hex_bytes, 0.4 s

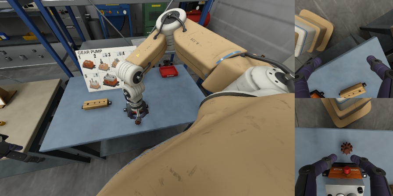R -50 512 260, 1 100 0, -98 1 -19, 28, tips 0 -23 146, 0 22 147. L -430 408 58, 1 100 2, -95 0 32, 97, tips 0 57 146, 0 -56 146. Base. Head -41 52. Camera 599, 0 79 61, 100 0 0

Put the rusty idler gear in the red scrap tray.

8158438A37F37FF800C808008008008008008008008008008008008003BF800800800800800800800800800800800
